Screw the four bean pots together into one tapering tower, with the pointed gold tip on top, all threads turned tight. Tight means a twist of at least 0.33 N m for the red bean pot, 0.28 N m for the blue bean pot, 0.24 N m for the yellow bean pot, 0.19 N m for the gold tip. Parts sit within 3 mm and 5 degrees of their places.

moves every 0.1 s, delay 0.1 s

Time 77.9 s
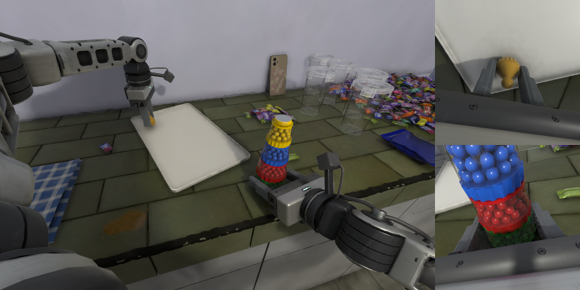C538 R525581328460533586591500543068e602558235 L442581389500600500504500400034e413520323 E534538

L521470484500503500500
L532475476
L537479472500502500500
L539481471499503500500
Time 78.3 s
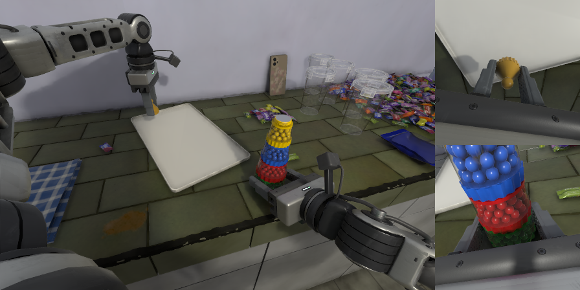C538 R525581328460533586591500542068e602558235 L451568382500600501501501400034e411518322 E534538

L539482471
L539483471499502500500e509488503
L539482471500503499500e511486503
L539482471e513486504
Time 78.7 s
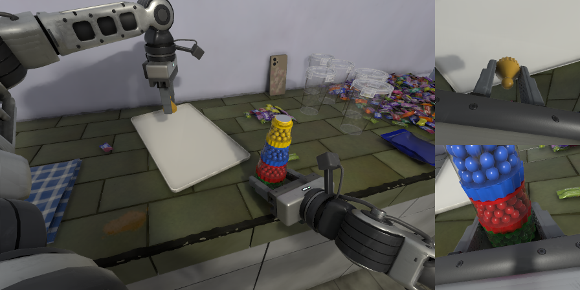C538 R525581328460533586591500542068e602558235 L467560369499600500498500400034e414514322 E534538

L539482472500502500500e517486505
L539482472499503500500e520484505
L539482471e522484505
L539481471500502499500e523483504
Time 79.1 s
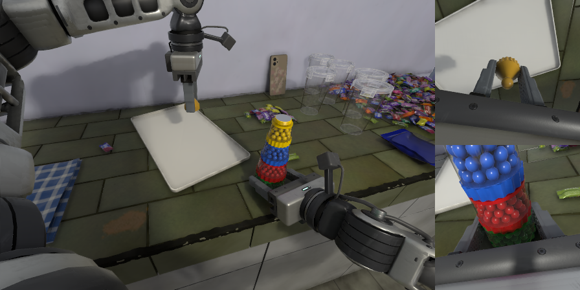C538 R525581328460533586591500542068e602557235 L484552357499600500494500400034e421507324 E534538

L538482471500503500500e526482503
L538482472
L539482472500502500500
L539482472500502499500
